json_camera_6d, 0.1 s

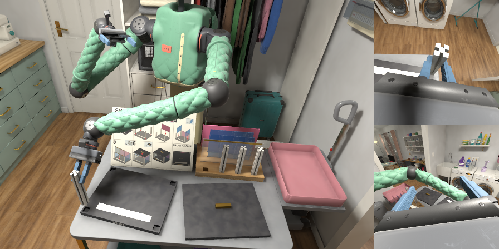R -283 -350 1062, 57 56 -60, -78 15 -61, 110. L -415 210 942, -21 95 -24, -97 -17 18, 23. Base. Camera 1767, 5 -80 -59
{"right": {"position": [-0.283, -0.350, 1.062], "rotation": [0.256, -0.812, -0.524, -0.779, 0.148, -0.609], "gripper": 0.110}, "left": {"position": [-0.415, 0.210, 0.942], "rotation": [-0.127, -0.267, -0.955, -0.968, -0.175, 0.177], "gripper": 0.023}, "base": [0.000, 0.000, 0.000]}

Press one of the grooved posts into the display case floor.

{"right": {"position": [-0.283, -0.350, 1.062], "rotation": [0.255, -0.812, -0.525, -0.779, 0.148, -0.609], "gripper": 0.110}, "left": {"position": [-0.415, 0.231, 0.949], "rotation": [-0.109, -0.282, -0.953, -0.971, -0.177, 0.163], "gripper": 0.000}, "base": [0.000, 0.000, 0.000]}
